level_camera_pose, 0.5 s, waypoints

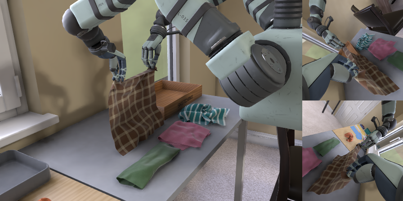R -2 227 1053, -4 100 -3, -58 -5 -81, 0, tips 12 37 102, 17 48 105, 3 46 105, -10 41 102. L -113 229 884, 4 100 3, -54 5 -84, 0, tips 12 -39 102, 18 -47 105, 3 -46 104, -10 -42 103. Base. Camera 1223, -1 33 94, 100 4 0
R499557513496600497442495419000t500500500i500500500m500500500r500500500 L472557471504600503446505416000t500500500i500500500m500500500r500500500 B500500500

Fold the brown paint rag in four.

R491561519496600497441495419000t503516493i499488495m501494497 L463561477503600504446505416000t503487493i499513495m501505497r500499500
